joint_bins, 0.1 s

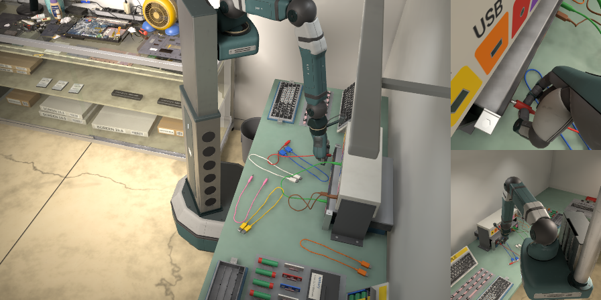R joints 68 69 95 0 69, 294 -471 49, 52 21 -83, -53 -68 -51, 0, tips 18 35 106, 19 56 107, 6 45 63. Torso joints 858. Base. Camera -495 -1496 1255, 24 68 -69, 95 -33 0

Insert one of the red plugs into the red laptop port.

128 128 127 129 128 0 128 128 128 128 128 128 128 128 128 128 128 128 128
